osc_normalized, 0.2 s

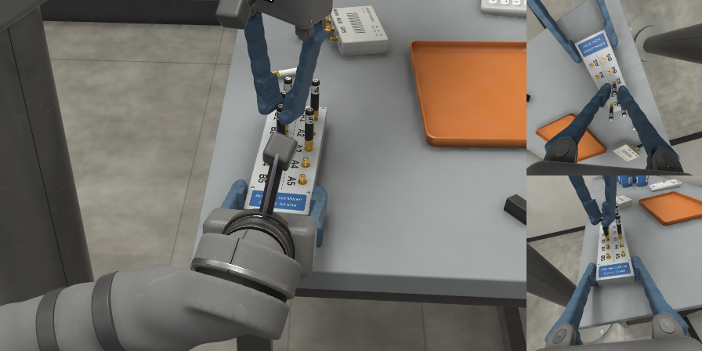R 404 -22 24, -28 86 -42, 95 31 0, 69. L 366 64 84, 0 0 -100, -97 24 0, 13. Camera 694 -627 604, -35 69 -63, 90 45 -1

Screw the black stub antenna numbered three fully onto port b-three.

[0.000, 0.000, 0.000, 0.000, 0.000, 0.000, 0.05, 0.000, 0.000, 0.000, -0.001, 0.000, 0.003, 0.78]
